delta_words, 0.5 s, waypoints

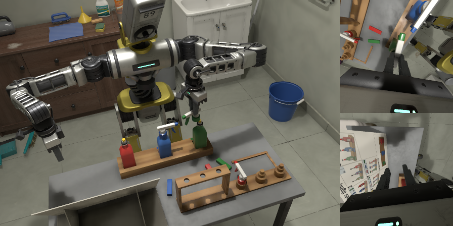R -462 819 714, 1 100 0, -52 0 86, 34. L 49 830 932, 0 100 0, -58 0 82, 13. Base. Camera 1101, -4 67 74, 100 6 0

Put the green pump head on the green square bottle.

R right 0 ccw 1 L left 3 down 12 away 1 cw 2 close 5 B500500500
